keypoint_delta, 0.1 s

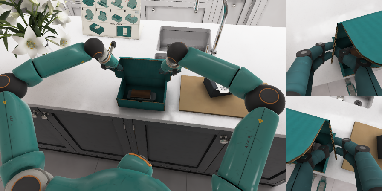R 88 644 619, -3 88 47, 98 -5 16, 0, tips 0 -7 144, 12 5 146, -12 8 146. L -157 644 654, 17 88 44, 89 5 -45, 0, tips 0 5 144, 12 -7 145, -12 -9 146. Base. Camera 824, -4 80 60, 100 5 0

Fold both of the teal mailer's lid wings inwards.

R477500497521499505521501494t500527482i500478488m500476487 L520501491482501508479503498t500475483i500519490m500524487
